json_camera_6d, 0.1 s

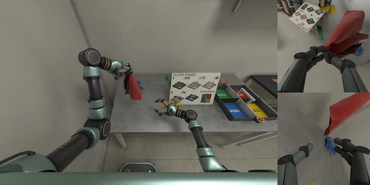R 135 102 710, -84 -23 49, 12 -96 -25, 49, tips 0 -34 145, 12 32 147, -12 33 147. L -59 -124 569, 62 8 78, -72 47 52, 0, tips 0 6 145, 12 -6 148, -12 -6 146. Base. Head 0 49. Camera 1551, 0 -66 -75
{"right": {"position": [0.135, 0.102, 0.710], "rotation": [-0.534, 0.156, -0.831, 0.116, -0.960, -0.254], "gripper": 0.049, "thumb": [0.000, -0.034, 0.145], "index": [0.012, 0.032, 0.147], "middle": [-0.012, 0.033, 0.147]}, "left": {"position": [-0.059, -0.124, 0.569], "rotation": [0.322, 0.880, -0.348, -0.718, 0.467, 0.516], "gripper": 0.000, "thumb": [0.000, 0.006, 0.145], "index": [0.012, -0.006, 0.148], "middle": [-0.012, -0.006, 0.146]}, "base": [0.000, 0.000, 0.000], "head": [0.000, 0.849]}

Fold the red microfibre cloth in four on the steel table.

{"right": {"position": [0.136, 0.100, 0.711], "rotation": [-0.501, 0.057, -0.863, 0.155, -0.976, -0.154], "gripper": 0.049, "thumb": [0.000, -0.034, 0.145], "index": [0.012, 0.032, 0.147], "middle": [-0.012, 0.033, 0.147]}, "left": {"position": [-0.062, -0.118, 0.571], "rotation": [0.203, 0.940, -0.275, -0.777, 0.326, 0.539], "gripper": 0.000, "thumb": [0.000, -0.015, 0.134], "index": [0.012, 0.015, 0.137], "middle": [-0.012, 0.009, 0.138]}, "base": [0.000, 0.000, 0.000], "head": [0.000, 0.849]}
